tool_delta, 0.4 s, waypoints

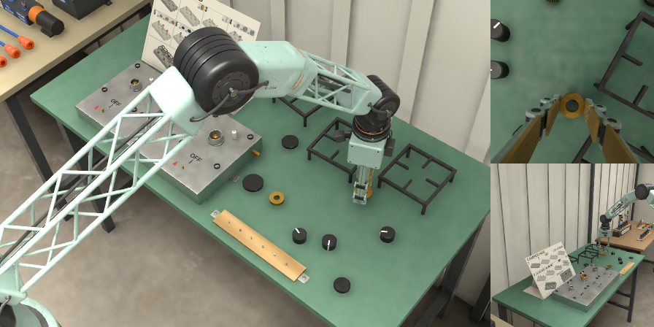R 227 1384 1024, 0 100 1, 33 -1 94, 49. Camera 1435, -5 78 63, 100 6 0

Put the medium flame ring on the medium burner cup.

R569508446501500500491
